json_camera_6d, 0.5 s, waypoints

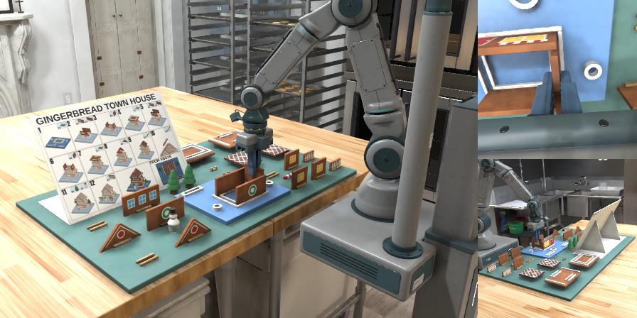R 45 33 1409, 0 93 37, 70 -26 67, 7. Base. Camera 1547, 0 -93 -37
{"arm": {"position": [0.045, 0.033, 1.409], "rotation": [-0.718, -0.259, 0.646, 0.696, -0.264, 0.668], "gripper": 0.007}, "base": [0.000, 0.000, 0.000]}

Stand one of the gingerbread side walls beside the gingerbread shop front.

{"arm": {"position": [0.045, 0.047, 1.414], "rotation": [-0.718, -0.260, 0.646, 0.696, -0.263, 0.668], "gripper": 0.008}, "base": [0.000, 0.000, 0.000]}
